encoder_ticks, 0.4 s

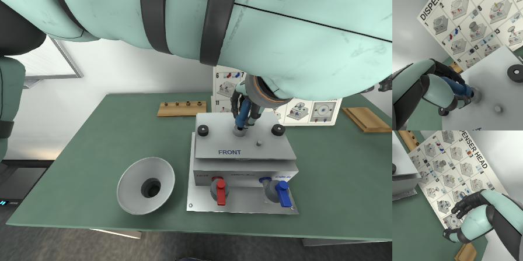R joints 107 102 -58 109 131 -87 39, 531 -314 222, 0 0 -100, 91 42 0, 31, tips 12 18 104, 20 61 105, 5 61 105. L joints 144 34 -89 101 130 -116 155, 493 -44 166, 0 1 -100, -93 -37 0, 21, tips 12 -23 104, 20 -56 105, 5 -57 105. Torso joints 97. Base. Camera 261 12 385, 64 14 -75, 15 -99 -6
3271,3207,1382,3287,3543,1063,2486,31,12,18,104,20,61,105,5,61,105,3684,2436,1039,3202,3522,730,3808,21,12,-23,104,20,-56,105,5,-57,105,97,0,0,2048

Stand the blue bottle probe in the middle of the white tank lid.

3271,3208,1383,3288,3543,1063,2486,31,13,18,105,20,61,105,5,61,105,3681,2434,1038,3201,3519,732,3808,6,13,-35,101,19,-50,104,5,-52,103,97,0,0,2048
